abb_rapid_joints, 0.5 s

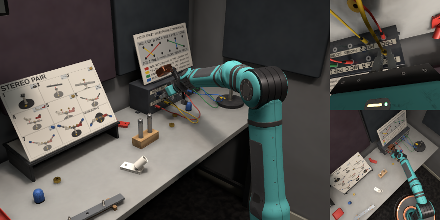R joints 76 11 101 49 30 -63, 341 -794 113, 52 -58 -63, 74 67 1, 13. Base. Camera 497 719 790, -10 -89 -45, -99 11 0
MoveAbsJ [76.2,10.7,100.9,48.8,29.6,-62.9], vmax, fine, tool0;
g_MoveTo 12.7;
Set_base [0.0,0.0,0.0];

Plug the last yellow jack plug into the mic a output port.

MoveAbsJ [75.7,11.9,99.4,48.0,29.4,-61.8], vmax, fine, tool0;
g_MoveTo 0.3;
Set_base [0.0,0.1,0.0];
